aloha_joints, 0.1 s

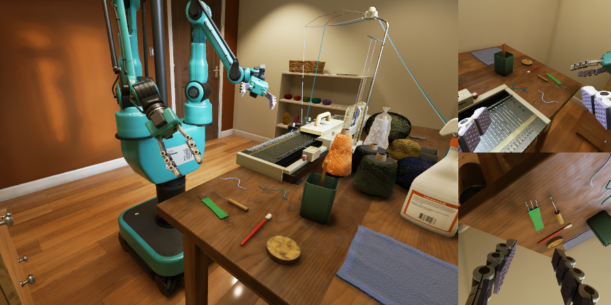R joints 19 12 157 18 42 19, 511 -285 845, 77 -4 -63, 47 71 53, 52. L joints 26 1 143 71 79 115, 451 119 971, 58 -75 -33, -66 -66 35, 116. Torso joints 15. Camera 948 -625 1095, -60 71 -36, 75 66 4
[0.453, 0.016, 2.492, 1.233, 1.380, 2.014, 1.00, 0.326, 0.201, 2.740, 0.318, 0.726, 0.331, 0.45, 0.015]

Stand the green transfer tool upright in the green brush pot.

[0.453, 0.017, 2.494, 1.234, 1.381, 2.014, 1.00, 0.181, 0.301, 2.742, 0.030, 0.773, 0.271, 0.45, 0.015]
